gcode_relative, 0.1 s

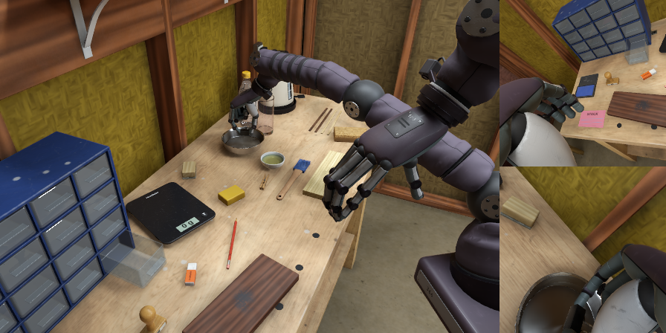R 500 -820 957, 0 0 -100, 95 -31 0, 14, tips 15 20 140, 15 60 140, 7 38 65, -9 37 57, -23 35 53. L 408 -76 1230, 0 0 -100, -100 0 0, 114, tips 15 24 137, 21 -109 141, 4 -109 141, -13 -110 136, -28 -111 118. Camera 660 345 1598, -12 -82 -56, -99 16 -2

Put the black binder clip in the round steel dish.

T1 G91 G1 X1.0 Y-1.6 Z-6.8 A0.2 B-0.7 C0.0 S0.0
